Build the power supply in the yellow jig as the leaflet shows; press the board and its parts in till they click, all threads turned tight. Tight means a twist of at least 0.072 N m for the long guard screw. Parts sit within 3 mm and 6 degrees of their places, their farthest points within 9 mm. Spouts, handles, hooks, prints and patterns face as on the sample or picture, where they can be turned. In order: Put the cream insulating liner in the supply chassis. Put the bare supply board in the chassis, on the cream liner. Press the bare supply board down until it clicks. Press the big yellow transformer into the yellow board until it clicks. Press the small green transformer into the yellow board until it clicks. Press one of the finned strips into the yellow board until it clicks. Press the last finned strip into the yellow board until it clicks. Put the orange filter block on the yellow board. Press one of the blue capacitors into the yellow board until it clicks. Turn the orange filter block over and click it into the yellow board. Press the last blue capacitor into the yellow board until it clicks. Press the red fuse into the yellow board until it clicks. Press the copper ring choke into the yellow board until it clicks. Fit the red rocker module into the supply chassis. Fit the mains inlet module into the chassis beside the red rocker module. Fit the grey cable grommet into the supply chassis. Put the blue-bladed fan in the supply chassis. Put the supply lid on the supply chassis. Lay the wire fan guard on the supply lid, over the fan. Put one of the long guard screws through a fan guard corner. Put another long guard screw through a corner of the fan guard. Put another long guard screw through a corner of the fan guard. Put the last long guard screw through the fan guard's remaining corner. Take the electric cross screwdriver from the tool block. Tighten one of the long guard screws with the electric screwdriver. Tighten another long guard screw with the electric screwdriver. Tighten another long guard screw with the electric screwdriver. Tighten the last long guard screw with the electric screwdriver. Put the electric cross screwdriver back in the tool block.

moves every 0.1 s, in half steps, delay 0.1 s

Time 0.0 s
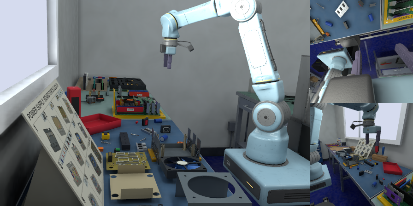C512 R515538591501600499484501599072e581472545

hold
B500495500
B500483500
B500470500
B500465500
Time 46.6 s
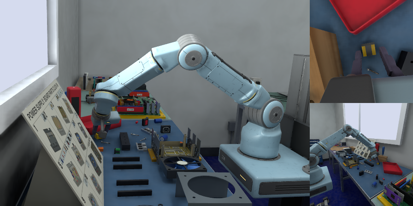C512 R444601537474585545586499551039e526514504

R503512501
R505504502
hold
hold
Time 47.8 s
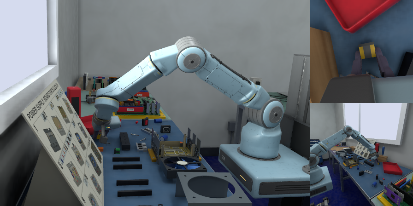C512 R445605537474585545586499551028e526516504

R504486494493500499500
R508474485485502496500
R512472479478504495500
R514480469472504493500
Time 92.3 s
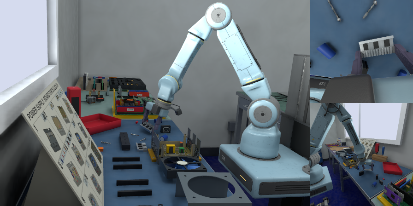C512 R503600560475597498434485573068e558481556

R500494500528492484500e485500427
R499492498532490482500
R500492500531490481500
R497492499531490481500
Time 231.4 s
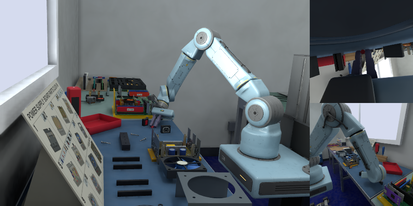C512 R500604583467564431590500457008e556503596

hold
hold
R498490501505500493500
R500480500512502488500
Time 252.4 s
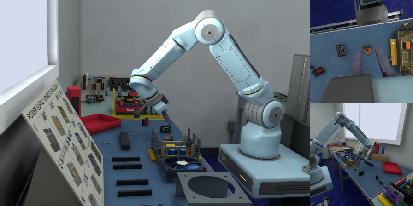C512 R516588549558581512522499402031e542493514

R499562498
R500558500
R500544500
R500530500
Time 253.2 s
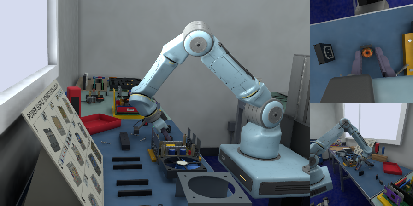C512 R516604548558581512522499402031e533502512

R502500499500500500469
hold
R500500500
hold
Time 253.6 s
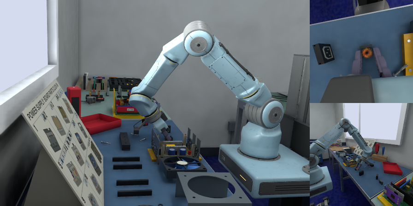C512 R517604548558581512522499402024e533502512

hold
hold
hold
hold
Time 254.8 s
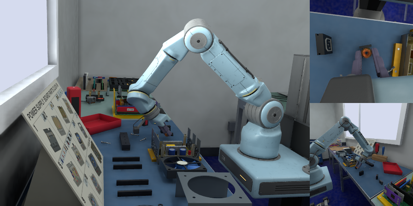C512 R516601548561578510542478412023e533500518

R497498499476474492500
R499498498476474492500
R499500498474474493500
R497498499474474493500
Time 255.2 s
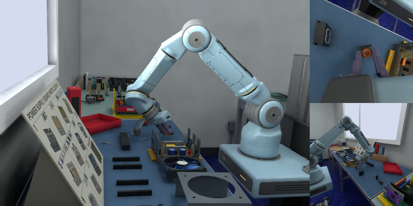C512 R515600548564576508556460428023e532500523

R498498501473474491500
R497498499473474491500
R497498499474474493500
R497498499474476493500
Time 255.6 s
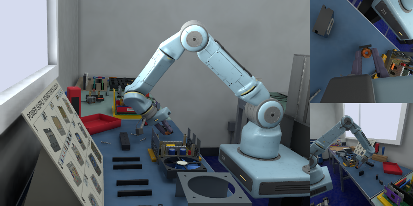C512 R515600547567574506565445447023e531500527

R497498499474476493500
R497500499472476493500
R500498500472476493500
R498498501472476493500
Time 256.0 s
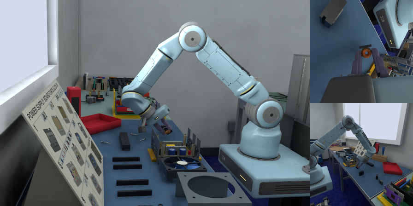C512 R514599547570571503570433475023e530501531

R497498499472476493500
R497500499472476493500
R497498499472478493500
R497498499472478493500
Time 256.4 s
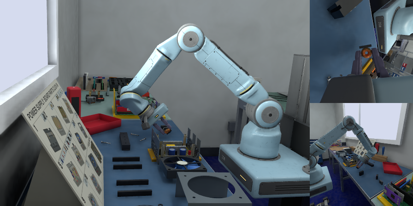C512 R514599547573569501569427503023e529502536

R499498498471478494500
R499498498471476494500
R497498499471476494500
R497498499471478494500e495508527
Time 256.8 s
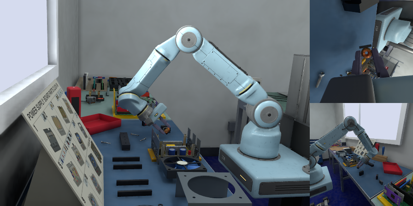C512 R514599547575566499563428530023e528503540

R498498501471480494500
R498498501469480495500
R497498499470478497500
R497498499470478497500
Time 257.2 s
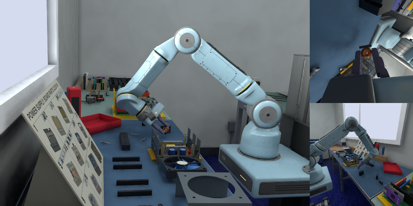C512 R513598547578563497553436556023e527505545

R497498499471480494500
R497498499469480495500
R497498499470480497500
R497498499470480497500
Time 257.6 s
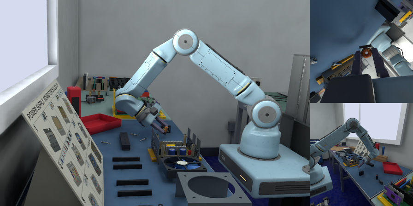C512 R512598547580560495541451577023e527507549

R497498499469480495500
R497498499467480496500
R497500499467480496500
R497502499468482498500
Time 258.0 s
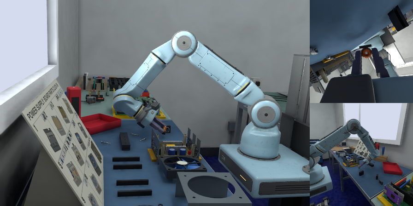C512 R512597546582556493528470591023e526509553

R500504500470482497500
R500504500472484498500
R497506499477488498500
R498508501481490498500
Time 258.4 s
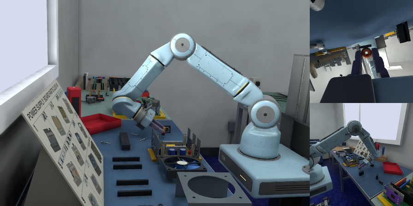C512 R511598546584553492515492599023e525512557

hold
hold
hold
hold
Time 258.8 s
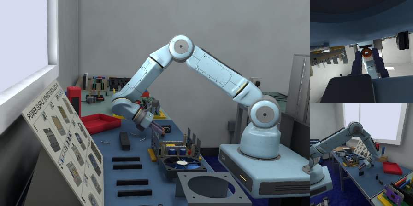C512 R511599546585552491510501599023e524513558

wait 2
R500512500500500504500
R502522499500500509510
R502516499501500506509
hold
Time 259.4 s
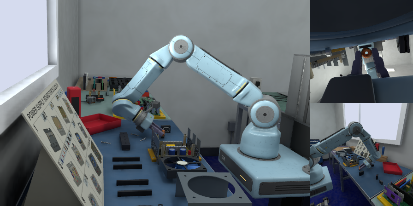C512 R511601546583555491510501599024e524513558

hold
hold
R499500498
R500500496499500503500
R500500496500500509500
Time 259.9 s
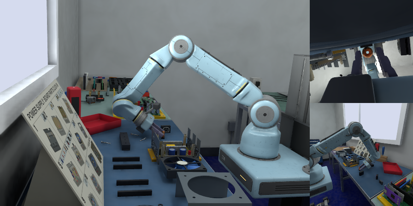C512 R511602546583555491510501599032e524513558

R501500497502500517500
R500500500502500528500e528462507
R500502500503500534500
R501500502502500537500
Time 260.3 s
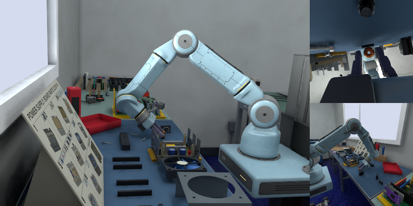C512 R511602546573568492510501599032e528508558

R499500498502500537500
R498500501505500538500
R500502500505500538500
R500502500502500537500
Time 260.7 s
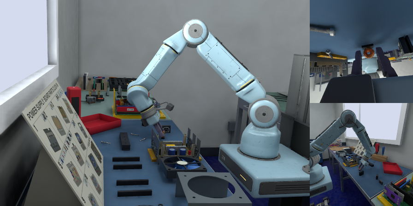C512 R511602545552585495510500599032e536498558

R500500500502500537500
R498500501503500539500
R500500500503500539500
R500500500502500537500
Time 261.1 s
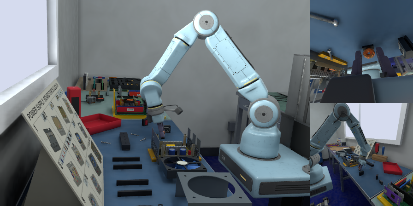C512 R512603545526596497510500599032e546489556

R500500500503500534500
R498500501502500528500
R498500501502500519500
R499500503501500511500
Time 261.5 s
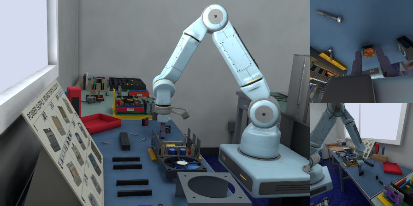C512 R512603545504600499510500599032e553483553

R500498504
hold
hold
hold
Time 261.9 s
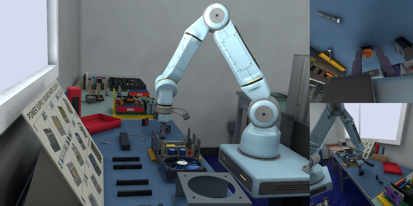C512 R511603546501600499510501599032e554482553

R501502502500500500468
hold
R500500500
hold
hold
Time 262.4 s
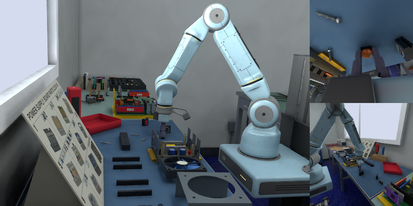C512 R512603546501600499510501599023e554482553

hold
hold
hold
R502486495500492500500
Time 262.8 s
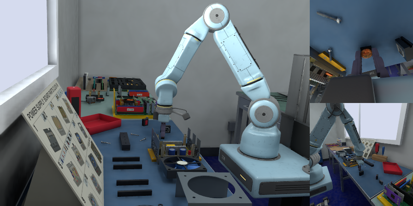C512 R511603546501600499510501599023e554482553

R502472490500484500500
R504472485500476500500
R503482483500468500500
R503490479500464500500
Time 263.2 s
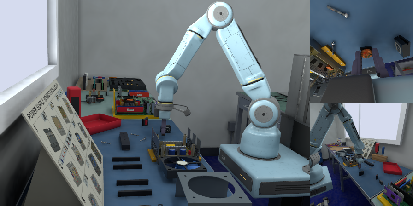C512 R512598544501600499499501600023e558480552

R505490478500462500500
R505490478500464500500
R503490479500464500500
R502492477500462500500
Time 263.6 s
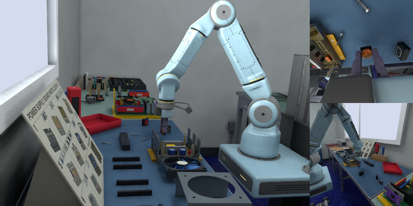C512 R513597540501600500475501597023e559479552

R503492479500462500500
R505490478500462500500e504500509
R505490478500464500500e504500509
R503492479499462498500e504500503
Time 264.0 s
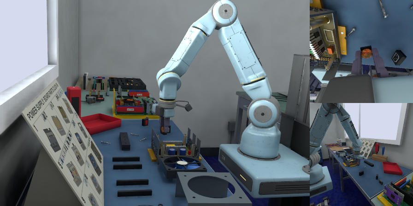C512 R513594535501600500446501584023e560479552

R502492477499462498500e502500499
R504490476500462500500e503498501
R505490478498462501500e504498503
R505492478498464501500e503498501
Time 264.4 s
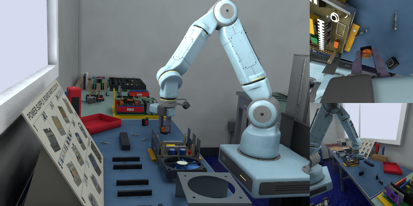C512 R514592530501600500424501565023e561479553

R503492479500464500500
R505490478500462500500
R505490478500462500500
R503490479500462500500
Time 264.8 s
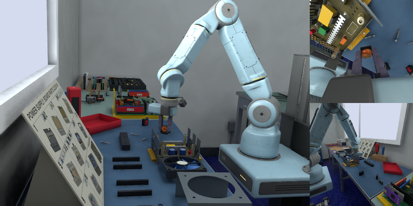C512 R515590525501600499409501542023e561478553

R502492477500462500500
R504492476498462501500
R505492478498464501500
R504496480500466500500
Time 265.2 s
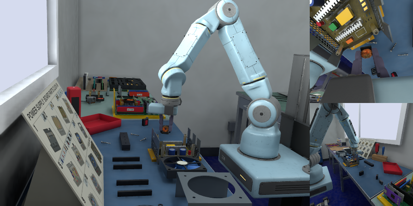C512 R515588520501600499401501514023e561478553

R504506480500466500500
R503524483500472500500
R501540488500480500500
R501546493500490500500
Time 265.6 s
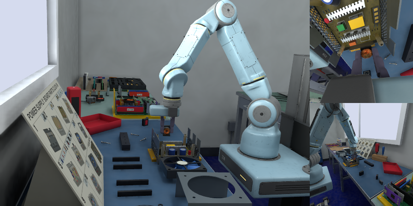C512 R516590516501600499401501490023e559480553

R501542497500496500500
R500526500
hold
hold
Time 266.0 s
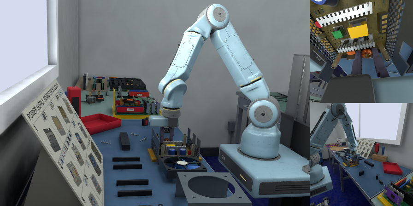C512 R516598515502600499401501484023e552484552

hold
hold
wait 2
R500506500
R500512500
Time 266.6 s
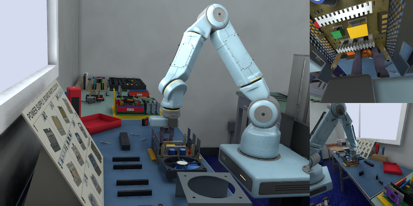C512 R516598515501600499401501485023e552484552

R500512500
R502508499
hold
R500502500
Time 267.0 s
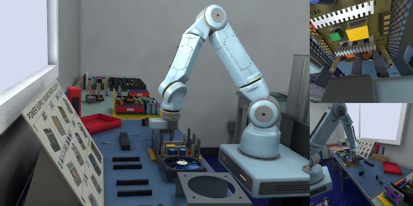C512 R516600515501600499401501485023e550485551

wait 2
R500510500
R500518500
R500524500
R502528499
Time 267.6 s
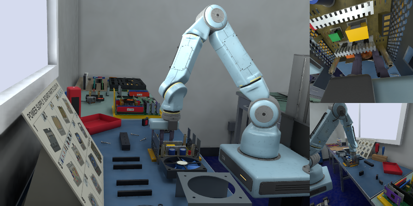C512 R516601515500600499401500485023e550485551

R502530499
hold
hold
R502512499501500497500
R502504499499500498510
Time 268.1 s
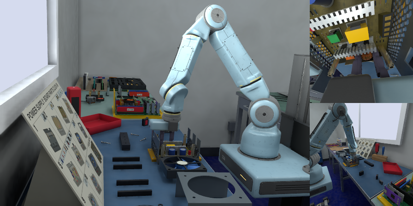C512 R516602515499600499401499485023e550485550

R502502499499500498506
hold
R502502499
hold
hold
